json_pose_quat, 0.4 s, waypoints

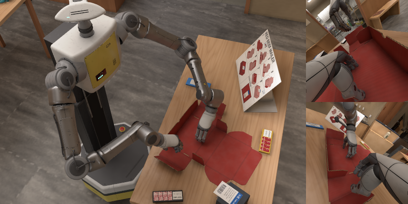R 540 -56 111, -5 9 -99, 71 71 2, 30, tips 14 25 134, 25 72 135, 6 72 135, -11 72 131. L 602 162 17, 1 -1 -100, -13 99 -1, 75, tips 11 -4 133, 24 -96 135, 6 -95 134, -11 -97 131. Base. Camera 1035 -786 1592, -39 49 -78, 82 57 -5
{"right": {"position": [0.540, -0.056, 0.111], "rotation": [0.041, -0.381, -0.923, -0.030], "gripper": 0.030, "thumb": [0.014, 0.025, 0.134], "index": [0.025, 0.072, 0.135], "middle": [0.006, 0.072, 0.135], "ring": [-0.011, 0.072, 0.131]}, "left": {"position": [0.602, 0.162, 0.017], "rotation": [0.004, -0.063, 0.998, -0.003], "gripper": 0.075, "thumb": [0.011, -0.004, 0.133], "index": [0.024, -0.096, 0.135], "middle": [0.006, -0.095, 0.134], "ring": [-0.011, -0.097, 0.131]}, "base": [0.000, 0.000, 0.000]}

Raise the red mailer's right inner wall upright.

{"right": {"position": [0.550, -0.088, 0.107], "rotation": [0.037, -0.243, -0.967, -0.058], "gripper": 0.028, "thumb": [0.015, 0.028, 0.134]}, "left": {"position": [0.598, 0.163, 0.001], "rotation": [0.000, -0.060, 0.998, -0.002], "gripper": 0.073, "thumb": [0.011, -0.006, 0.133], "index": [0.025, -0.095, 0.136], "middle": [0.006, -0.096, 0.135]}}
